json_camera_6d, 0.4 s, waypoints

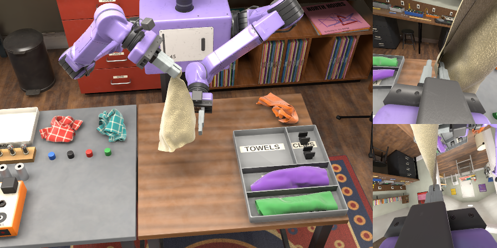R -31 -142 1170, 79 58 22, 32 -68 66, 2. L 28 18 1336, -7 88 -48, -100 -4 7, 18. Base. Camera 1177, -2 -69 -72
{"right": {"position": [-0.031, -0.142, 1.170], "rotation": [-0.528, 0.445, 0.723, 0.321, -0.684, 0.655], "gripper": 0.002}, "left": {"position": [0.028, 0.018, 1.336], "rotation": [-0.041, -0.480, -0.876, -0.997, -0.040, 0.069], "gripper": 0.018}, "base": [0.000, 0.000, 0.000]}

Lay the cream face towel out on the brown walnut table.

{"right": {"position": [-0.031, -0.142, 1.169], "rotation": [-0.528, 0.445, 0.723, 0.322, -0.683, 0.655], "gripper": 0.003}, "left": {"position": [0.024, 0.018, 1.336], "rotation": [-0.043, -0.482, -0.875, -0.997, -0.039, 0.070], "gripper": 0.008}, "base": [0.000, 0.000, 0.000]}
